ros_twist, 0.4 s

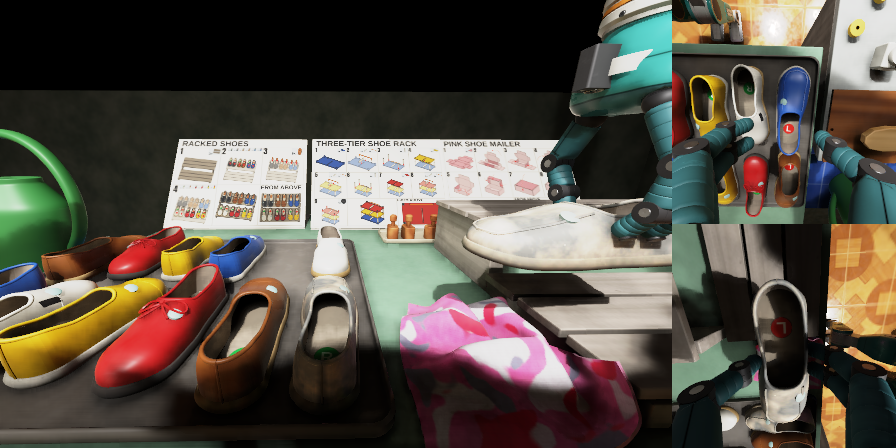R 406 -243 155, -1 1 -100, -100 -1 1, 47, tips 0 -33 145, 12 32 146, -12 32 146. L 417 432 156, 1 0 -100, 1 100 0, 66, tips 0 42 146, 12 -41 147, -12 -41 147. Base. Head 0 15. Camera 190 0 203, 97 0 -26, 0 -100 0

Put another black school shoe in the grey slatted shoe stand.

right_twist: {linear: {x: 0.000, y: 0.000, z: 0.000}, angular: {x: 0.00, y: 0.00, z: 0.00}}
right_gripper: {position: 0.033}
right_thumb: {thumb_x: 0.000, thumb_y: 0.000, thumb_z: 0.000}
right_index: {index_x: 0.000, index_y: 0.000, index_z: 0.000}
right_middle: {middle_x: 0.000, middle_y: 0.000, middle_z: 0.000}
left_twist: {linear: {x: 0.000, y: 0.000, z: 0.000}, angular: {x: 0.00, y: 0.00, z: 0.00}}
left_gripper: {position: 0.066}
left_thumb: {thumb_x: 0.000, thumb_y: 0.000, thumb_z: 0.000}
left_index: {index_x: 0.000, index_y: 0.000, index_z: 0.000}
left_middle: {middle_x: 0.000, middle_y: 0.000, middle_z: 0.000}
cmd_vel: {linear: {x: -0.002, y: -0.171}, angular: {z: -0.004}}
head: {pan: 0.00, tilt: 0.00}
